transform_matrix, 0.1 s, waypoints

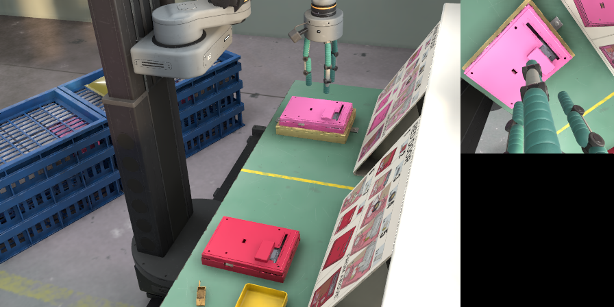R 460 47 908, 0 0 -100, 100 1 0, 60. Base. Camera 783 -1323 1650, -34 75 -57, 93 36 -7
matrix: -0.011 1.000 0.005 0.460 1.000 0.011 0.000 0.047 0.000 0.005 -1.000 0.908; gripper: 0.060
base: 0.000 0.000 0.000

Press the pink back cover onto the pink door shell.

matrix: -0.013 1.000 0.007 0.447 1.000 0.013 -0.010 0.047 -0.010 0.007 -1.000 0.923
